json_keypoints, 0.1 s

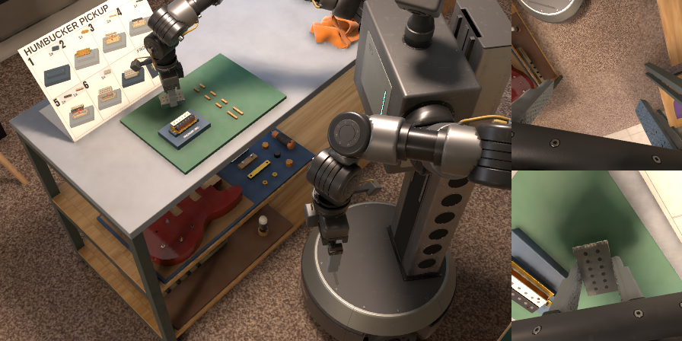R 656 -274 57, 0 0 -100, 19 -98 0, 40. L 349 435 294, 0 0 -100, 0 100 0, 110. Camera 546 1049 1301, -6 -63 -78, -99 13 -3
{"right": {"points": [656.0, -274.7, 176.8, 650.7, -245.0, 56.9, 661.9, -303.6, 56.8]}, "left": {"points": [349.3, 434.7, 413.8, 349.1, 499.7, 293.8, 349.2, 369.7, 293.7]}}

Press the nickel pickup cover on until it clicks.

{"right": {"points": [639.4, -227.4, 207.7, 631.6, -203.0, 87.8, 651.7, -248.4, 87.5]}, "left": {"points": [348.4, 435.4, 414.0, 348.4, 500.3, 294.0, 348.5, 370.3, 294.1]}}
